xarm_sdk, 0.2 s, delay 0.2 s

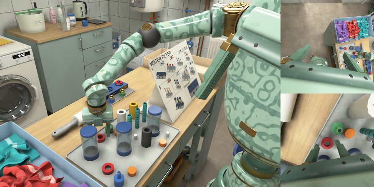R 542 -320 32, -1 -2 -100, -97 25 1, 54. L 466 177 442, 41 -7 -91, 13 -98 13, 110. Base. Camera 670 315 598, -37 -78 -51, -91 41 3
right.set_servo_cartesian([542.3, -319.6, 32.3, 179.6, -1.1, -104.5])
right.set_gripper_position(419)
left.set_servo_cartesian([466.4, 176.6, 442.5, 171.6, -23.4, 10.6])
left.set_gripper_position(850)
base.move(0.0, 0.0, 0.0)

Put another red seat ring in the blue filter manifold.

right.set_servo_cartesian([542.8, -319.6, 25.8, 179.8, -1.0, -104.5])
left.set_servo_cartesian([466.2, 176.4, 442.6, 171.6, -23.5, 10.6])
